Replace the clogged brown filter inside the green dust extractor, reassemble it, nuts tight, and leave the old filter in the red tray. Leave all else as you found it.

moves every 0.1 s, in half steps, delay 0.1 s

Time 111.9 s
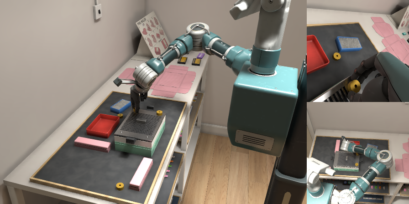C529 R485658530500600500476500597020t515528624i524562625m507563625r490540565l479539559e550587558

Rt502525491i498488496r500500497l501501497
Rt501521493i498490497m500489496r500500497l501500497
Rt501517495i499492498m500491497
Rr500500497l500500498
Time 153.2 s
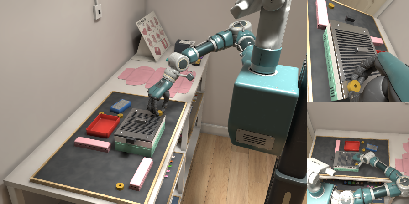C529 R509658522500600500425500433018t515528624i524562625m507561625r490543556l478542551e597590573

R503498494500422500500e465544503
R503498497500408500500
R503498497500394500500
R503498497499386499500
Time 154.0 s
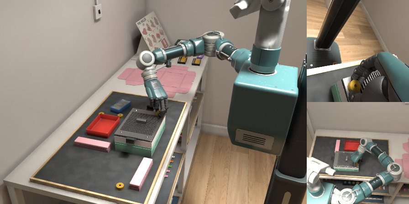C529 R510658522500600499563499422018t514529624i524562625m506561625r490543556l478542551e565597567

R501498499503460500500t500512497i499495499m500493497
R501496499503494500500t500503499i500499499m500498499
R501496499503528500500t500499500i500501500m500501500
R501494499501570501500t500499500i500501500m500501500e552494520
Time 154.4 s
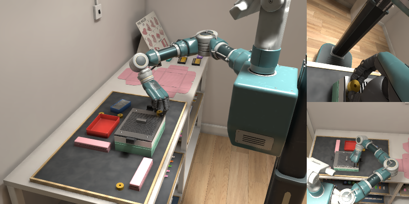C529 R510658522500600500569500427020t515527624i525563625m506563626r490543556l478542551e563596566

R503494497501604501500t500498500i500502500m500501500
R503496497501618501500t500498500i500502500m500502500
R501498499500620500500t500494500i500507500m500508500r500499502l500499501e603498521
R500498497500618500500t501492500i500510500m500510499r500499504l500498504
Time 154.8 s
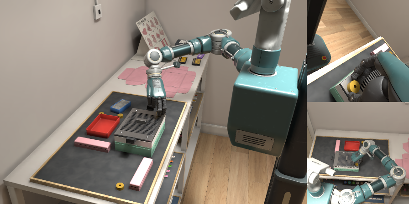C529 R510657522500600500504500400025t514525624i524565625m506565626r490543556l478542551e577596571

R499498496501612501500t501495500i499508500r500498507l500499503e589484507
R499498496500596503500m500504500r500499506l501499505
R499496496500582503500
R499498496501574501500r500500502l500500503
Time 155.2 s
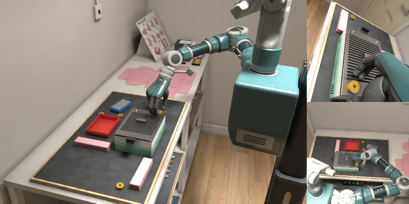C529 R509657522500600500433500426040t515519624i524574625m506574625r490541563l479540556e595593573

R499500499500572500500r500500502l500500502
R500500500500572500500r500500502l500500502
R500498500501574501500e503520500
R499498499501578501500
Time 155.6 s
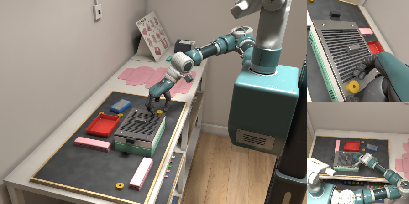C529 R509657522501600500404501471040t515519624i523574625m506574625r490541565l478540559e600593573

R501500499501586501500l500499501
R500498497501594501500t500502500i500498500m500497500
R500500497499606501500t500505500i500495500m500495500
R503502497500616500500t500505500m500495500
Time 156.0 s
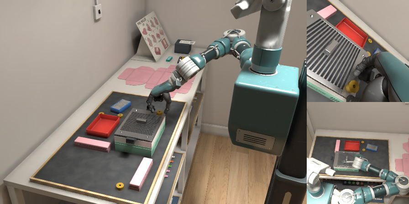C529 R509657523500600499411501546036t515521624i523572625m506572625r490541566l478539560e587597573

R503506497501618499500t500505500i500495500m500495500e376586471
R500506494501614499500t500504500i500495500m500495500e385576466
R504506496501578499500t500504500m500495500
R502498496504530499500t500504500i500495500m500494500
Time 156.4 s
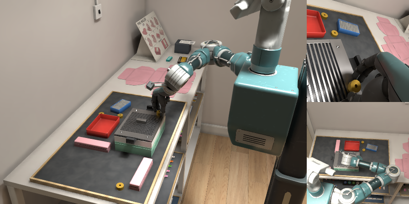C529 R509658522499600499467500594024t515527624i523566625m506566626r490541566l478539560e564608566

R504500499t500504500i500495500m500494500
Rt499500500i500495500m500499499e501492501
Rt500503499i500499499m500497498
Rt500510498i499497499m500495498r500500499l501501498
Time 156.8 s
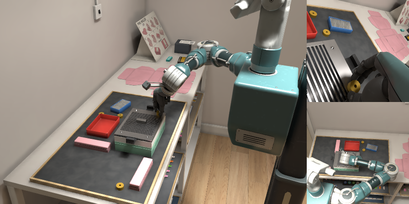C529 R510658522500600500469500595021t515527625i524562626m507564625r490541566l478539560e563607566

R502500496500494500500t501514496i499496498m499493498r500500497
R501500499500454500500l501501497e545468518
R501500499499410499500t501513496i499494498m499493497r500500497
R501498499500390500500t500514496m500493497r500500497l500500498
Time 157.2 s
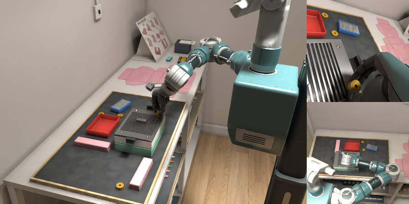C529 R510658522501600499439501580018t517529624i523562625m506562625r490541563l479540557e573602570

R500498500500386500500t499516495i499492498m500492497l500500498
R499498499500392500500t499517495r500500497l500500498
R499498499499402501500l500501498
R497498500499410501500t498517495r500501497l500501498
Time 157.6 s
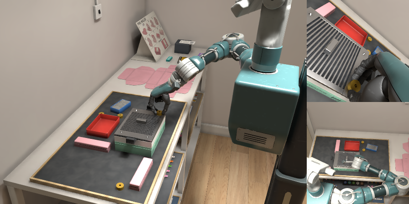C529 R510658522502600500401502512018t517529624i524562625m506562625r491541559l479540554e596600573

R499498499499416501500
R500498497499422501500r499501498l500501498
R499498496499424501500
R500498497499422501500
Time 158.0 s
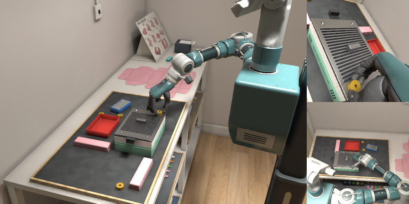C529 R510658522501600500411501454018t516529624i524562625m506562625r490542557l478541552e601599573

R502498496499422501500r500501499l500500499
R502500496497422500500e463500502
R502500496499410499500
R503500497500398500500e422502496
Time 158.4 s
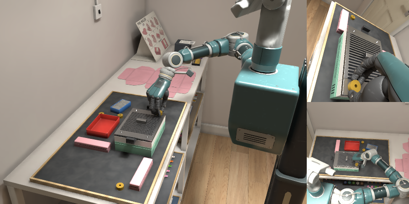C529 R510658522500600500454500411017t516529624i524562625m506562625r490542556l478542551e593599573

R503502497500388500500
R501500499500384500500
R501502499499380499500e395506476
R501502499501380499500
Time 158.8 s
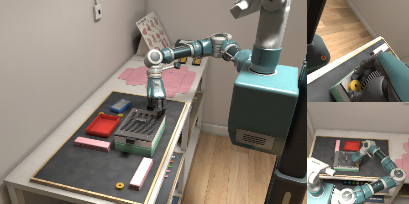C529 R510658522499600499537499407017t516529624i524562625m506562625r490542556l478541551e572600570

R500502497501406499500
R502502496501444499500t498516496i499493498m500493498e457500483
R503500497501482499500t499507498i499497499m500497499
R503498497501512499500t499500500i500501500m500501500
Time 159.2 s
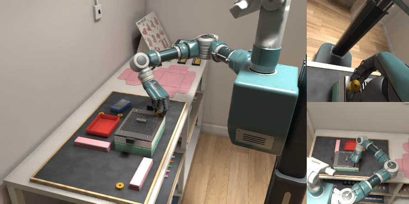C529 R510658522500600499575499433018t516529624i524562625m506562626r490542556l478541551e562600566

R502498496503552500500t500499500
R502496496503592500500t500499500i500502500m500502500e574498526
R503496497500614500500t501499500i500502500m500502500
R501498499500620500500t501497500i500504500m500504500
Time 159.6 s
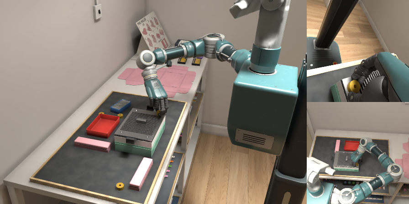C529 R510657522500600500525500403023t515526625i524564625m506564626r490542556l478541551e575600570

R500498497501618501500t500491499i500510500m500510500r500500503l500500503e603490519
R499498496501612501500t500493500r500499504l500499503
R499496496501602501500t499496500r500500505l501498506
R499496496500590503500r500499504l501499503
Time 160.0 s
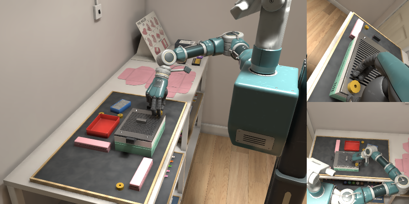C529 R510657522501600501445501417040t515519624i524573625m506574626r490542560l478540555e595598573

R497498497500580503500i500501500m501501500r500500503l500500503
R499500499500576500500r500500502l500500502
R500498500500578500500r500500502
R500498500500578500500r500500502
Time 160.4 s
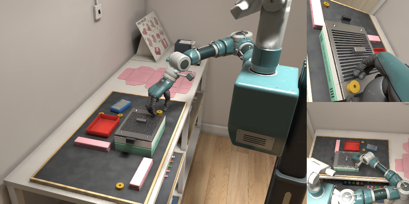C529 R509657522501600500408501462040t515519625i524574625m507575626r490542564l478540558e601598573

R500498500500580500500l501500501
R499498499501588501500r500499501
R500500497501594501500t500502500i500499500m500498500r500499501l501499501
R502502496501604501500t500506500i500495500m500494500r500499501e417570493
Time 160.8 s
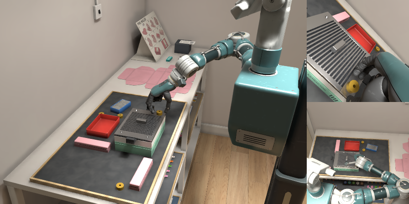C529 R510657523501600499403501525040t515519625i524574625m507574626r490541565l479539559e594600573

R503502497500614500500
R504506499500624500500t500505500i500495500m500494500
R500506497501620499500t500505500i500495500m500494500e368512465
R500504494503580497500t500505500m500494500
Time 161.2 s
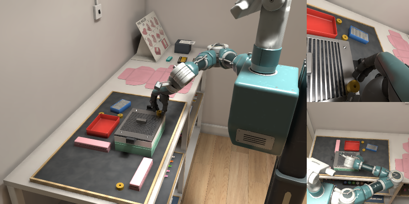C529 R510658522499600498456501590026t515526625i524568625m507567626r490540566l479539560e569611568

R502498496503532497500t500505500i500495500m500494500e464490488
R504500499t500500499i500495500m500499499
R504500499501500499500t500499500i500495500
Ri500497500
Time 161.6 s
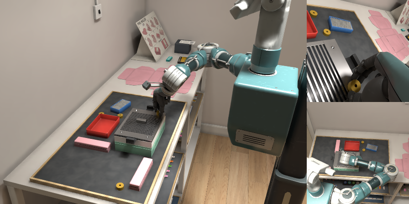C529 R510658523500600500469500595022t515527624i524563626m507564625r490540566l479539560e564610566

R500500497500496500500t500508499i499498499m499495499
R500498497500460500500t501512497i499496498m499493498r500500497l500500498e539468518
R501498499500414500500t501510498m500494499
R501496499500390500500t501511497i499496499m500495498r500500497l501500497
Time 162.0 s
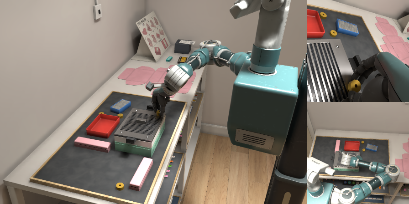C529 R510658522500600500441501581019t516529624i524562625m506562625r490540564l479539558e573605569

R501496499500386500500t500512497i499495499m500494498r500500497l501501497
R499496499500392500500t499514496i499493498m500493497r500500497
R499496499500402500500t499516495i499492497m500492497r500500497l500500498
R499496499499410501500t499517495i499491497r500500497l500500498
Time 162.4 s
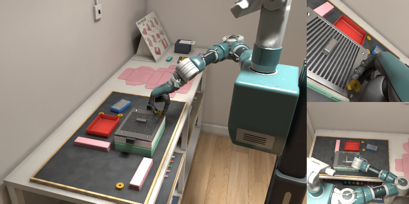C529 R510658523502600500401502514018t517529624i524563625m506562625r490540560l479540555e596602573

R499496499499416501500l500500498
R499496496499418501500t499517495i499492498r500501497l500501498
R500496494499420501500l500501498
R502498496499420501500
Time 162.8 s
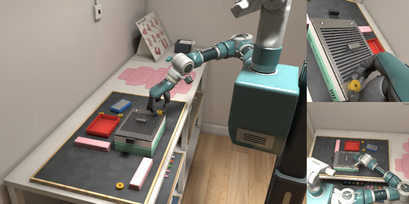C529 R510658522501600500411501454018t515529624i524562625m506562625r490541557l479540552e601601573

R502498496499420501500i498493498r499501499l500501499
R503498494499418499500e458498502
R504498496500408500500t499514496i499494498r499502499l500501499
R503500497500396500500t499511497i499495499m500494498e422502496
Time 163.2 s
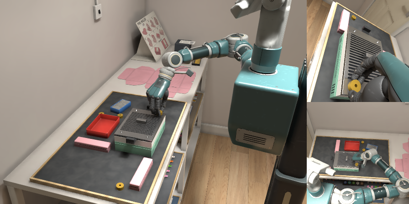C529 R510658522501600500447501415018t515529624i524562625m506562625r490542556l478541551e596601573

R503500497499388499500m500493497
R503500497500382500500
R503500497500380500500e397506476
R501500499500384500500t500514496i499495498
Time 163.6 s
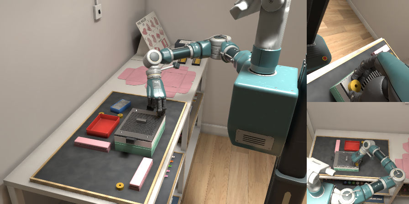C529 R510658522500600500540500408018t514529625i524562625m506562625r490543556l478542551e572602569

R501500499501412499500t501516495i499495498m500492497
R501500499501448499500t501514496m500493497e461496485
R501498499501484499500t500506499i500498500m500497499
R503498497503516500500t500499500i500500501m500501500
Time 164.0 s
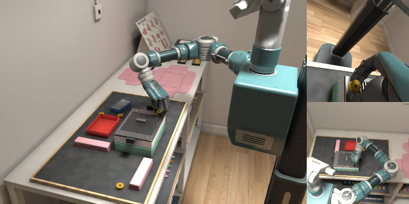C529 R510658522501600500575499433018t515529624i524562625m507562625r490543556l478542551e562602566

R503496497501558501500t499499500i500501500
R503496497501596501500t500498500i500502500m500502500e578498528
R501496499500614500500t500498500i500503500m500502500
R501496499500620500500t501496500i500505500m500505500
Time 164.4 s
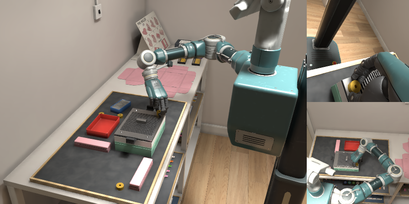C529 R510657522501600501533500406023t514526625i524564626m507565626r490543556l478542551e571602569

R500496497501618501500t501492500i500510500m500510500r500499502l500499501e603492516
R500498494501612501500t501494500r500498506l501498505
R497498494500602503500m500505500r500499505l500499504
R497498497500590503500r501497505l501499506
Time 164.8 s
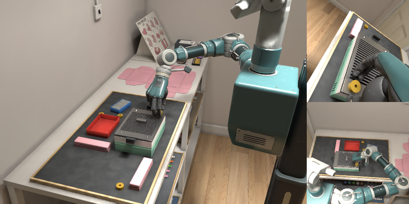C529 R510657522501600500443501418040t515519625i524574626m507574626r490541560l478540554e595600573

R497496497500582503500r501498504
R497496497501580501500r500499503l501499504
R499498499500578500500l500500502e517492500
R500500500500578500500r500501501l500500501
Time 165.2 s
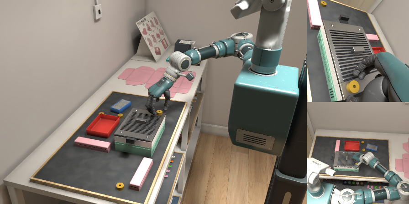C529 R509657522501600500407501464040t515519625i524574626m507574626r490539564l479539559e601599573

R500498500501582501500r500501501
R501500499501590501500r500501501
R502500496501596501500t500504500i500496500m500496500e441556498
R502502496501606501500t500506500i500494500m500494500r500500501
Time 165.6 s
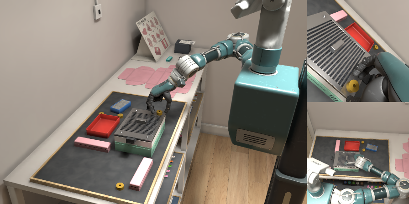C529 R510657523501600500402501520040t515519625i524574626m507574626r490540565l479539559e597600573

R503504497500616500500t500506500i500494500
R500502497500620500500t500505500i500493500m500494500e368530471
R502506496501612499500t500505500i500493500m500494500e378502467
R503504497503570497500t500505500i500493500m500494500
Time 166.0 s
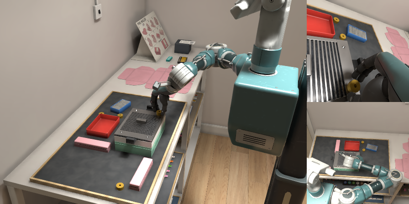C529 R510658522499600499459501591024t515526625i524565626m507566626r490540566l479539559e568610567

R501498499503526497500t500505500i500493500m500494500
Rt500501499i500497499m500498499
R503500497t500508498i499496498m499497498r500500499
R502500496501490499500t501515496i498493497m499494497r500500497l500500497e505482506
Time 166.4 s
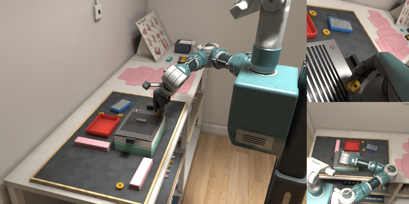C529 R510658523500600500469500595020t515528625i524562626m506563625r490540566l479539559e564610566

R500498497500450500500t501519494i498491497m499492497l501500497e547460521
R501496499499406499500r500500497
R501496499500388500500i498490497m500492497r500500497l501501498
R501496499500386500500r500500497l500500498
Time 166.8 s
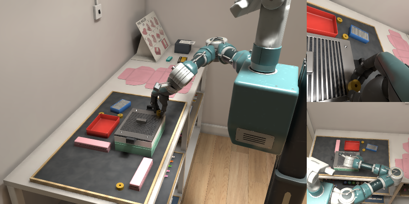C529 R510658522501600499429501571017t516530624i524562626m506562625r490540563l479539556e574604570

R499496499500394500500t500517495r500500497l500500498
R499496499499404501500i498489496r500500497l500500498
R499496499499410501500
R499496499499416501500t499517495r500501497l500501498
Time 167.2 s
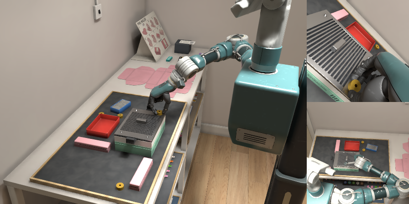C529 R510658522502600500400502494018t516529624i524562626m506562625r491540559l479540553e599601573

R500496497499420501500
R500496494499420501500
R502496496499420501500i499490497m500493497r499501499l500501499
R502496496497420500500
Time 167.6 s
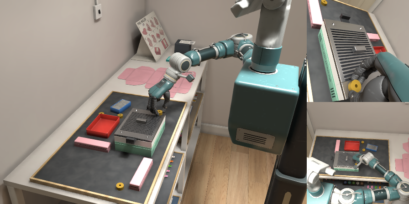C529 R510658522501600501421501439018t515529624i524561625m506562625r490541557l478541552e600600573

R502498496499416499500e456496503
R503498497500404500500r500502499
R503498497500394500500
R501500499497388500500e407508489
